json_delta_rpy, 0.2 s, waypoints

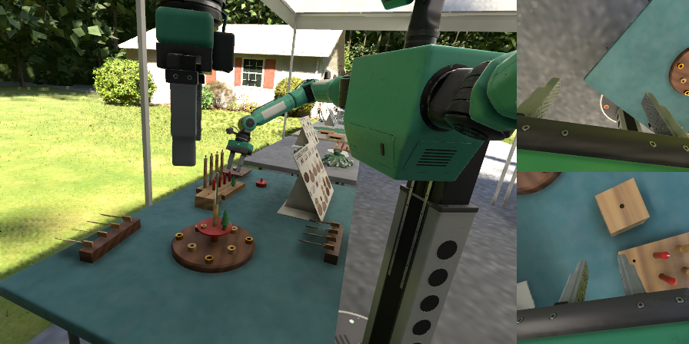R 463 -482 159, 26 33 -91, 77 -63 -1, 40. L 588 368 450, 0 0 -100, 0 -100 0, 110. Base. Camera 564 685 515, -17 -94 -30, -98 15 8

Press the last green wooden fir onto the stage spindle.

{"right": {"position": {"x": -31.6, "y": -136.8, "z": -20.0}, "rotation": {"roll": -0.2, "pitch": -0.2, "yaw": -3.1}}, "left": {"position": {"x": 0.2, "y": 0.5, "z": -0.4}, "rotation": {"roll": 0.0, "pitch": -0.1, "yaw": 0.0}}}
